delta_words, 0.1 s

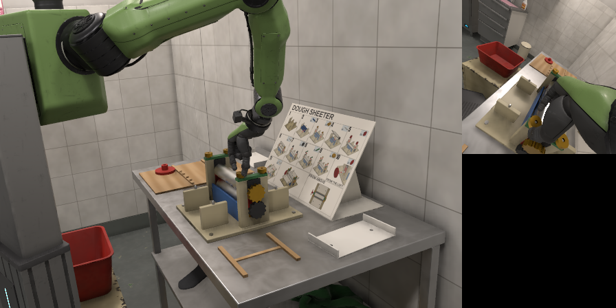R -1 353 1057, -7 100 -4, -48 0 88, 21, tips 15 22 125, 14 73 125, 6 43 74, -10 40 66. Base. Camera 533, -2 28 96, 100 6 0

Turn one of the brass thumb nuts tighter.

R up 11 near 1 close 1t500500500i500500500m500500500r500500500
